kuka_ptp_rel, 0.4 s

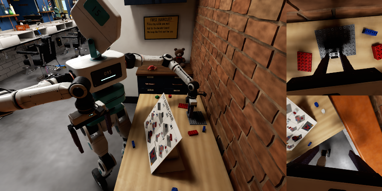R joints 116 55 -99 108 -72 97 -127, 420 -260 318, 0 0 -100, 0 -100 0, 128. L joints 69 69 -93 78 87 -66 54, 447 493 24, 0 0 -100, 69 -73 0, 44. Torso joints 347. Base. Camera 907 -415 819, -63 57 -53, 69 72 -5

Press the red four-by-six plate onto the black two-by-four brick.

L: PTP_REL {A1 1.43, A2 1.96, A3 0.95, A4 2.26, A5 -0.09, A6 -2.34, A7 0.67}
L: GRIP(84.3)
